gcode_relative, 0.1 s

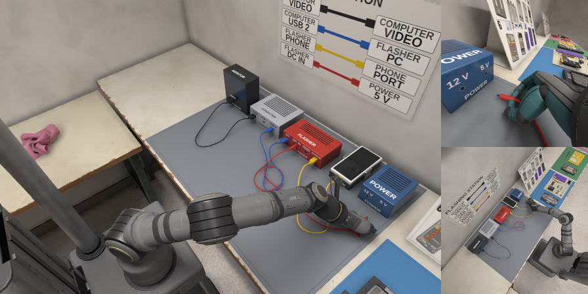R 605 -286 2, 58 5 -81, 9 -100 1, 2, tips 15 26 90, 16 44 92, 6 36 56. Base. Camera 82 -457 796, 35 62 -70, 81 -58 -11

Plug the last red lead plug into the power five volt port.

G91 G1 X0.8 Y-0.3 Z4.3 A0.0 B-0.4 C-1.0 S0.0
